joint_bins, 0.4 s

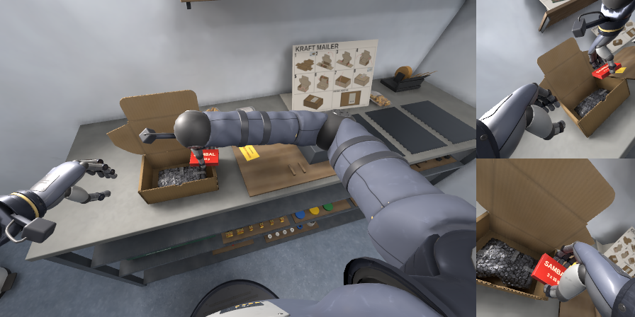R joints 75 20 -80 109 41 -103 91, 514 -19 960, -1 -1 -100, 98 -20 -1, 50, tips 15 14 124, 21 78 125, 4 78 125, -13 78 121, -27 75 109. L joints 45 88 -59 139 33 -29 63, 450 223 1001, 33 -30 -89, -86 31 -42, 29, tips 15 -24 124, 21 -68 126, 4 -69 125, -12 -70 122, -28 -72 109. Torso joints 689. Base. Head -16 50. Camera 124 -21 1396, 62 -17 -77, -27 -96 0

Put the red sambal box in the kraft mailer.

131 88 120 80 126 156 106 93 128 128 128 128 128 128 128 128 128 128 128 128 128 128 128 128 128 128 128 128 128 128 77 128 128 128 128 128 128 128 128 128 128 128 128 128 128 128 128 128 128 128 128 128
